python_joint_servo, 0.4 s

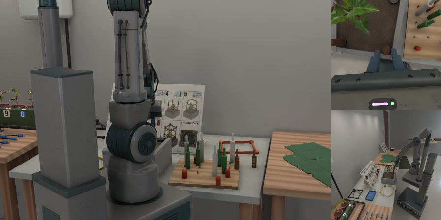R joints -2 0 38 141 0 21 0, 330 227 929, 23 19 -95, 65 -76 0, 24. Torso joints 461. Base. Camera -651 -845 1367, 69 69 -24, 70 -71 -3
arm.servo_j([-0.039, -0.003, 0.662, 2.468, 0.003, 0.371, -0.006])
arm.gripper.move(0.024)
torso.move(0.461)
base.move(0.000, 0.000, 0.000)

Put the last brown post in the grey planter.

arm.servo_j([0.017, -0.042, 0.476, 2.386, 0.252, 0.490, -0.531])
